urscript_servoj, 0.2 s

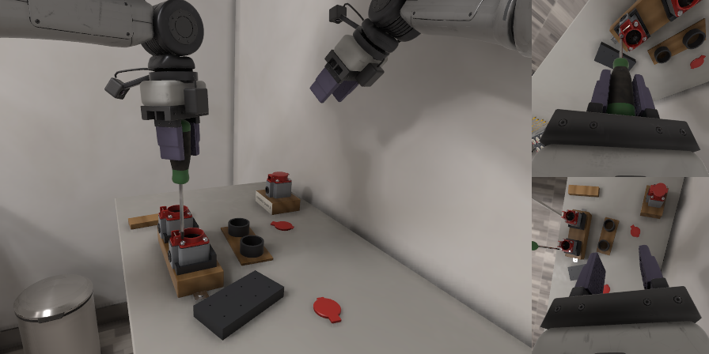R joints -19 37 -16 132 50 -62 -34, 294 -176 346, 29 60 -74, 91 -42 1, 50. L joints -43 -4 -37 124 -24 -87 112, 85 17 252, -1 -6 -100, 100 -8 0, 29. Torso joints 691. Base. Camera -353 -271 372, 91 30 -30, 33 -94 4
servoj([-0.3355, 0.6529, -0.2755, 2.3038, 0.8681, -1.0908, -0.5918]) # right
rq_move(120) # right
servoj([-0.7576, -0.0775, -0.6379, 2.1620, -0.4123, -1.5235, 1.9561]) # left
rq_move(177) # left
set_torso([0.691])
set_base([0.000, 0.000, 0.0000])

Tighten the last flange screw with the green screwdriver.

servoj([-0.3352, 0.6517, -0.2765, 2.3028, 0.8670, -1.0903, -0.5922]) # right
servoj([-0.8078, -0.1328, -0.5992, 2.1646, -0.4569, -1.4626, 2.3070]) # left
rq_move(255) # left
set_base([0.000, 0.000, 0.0002])
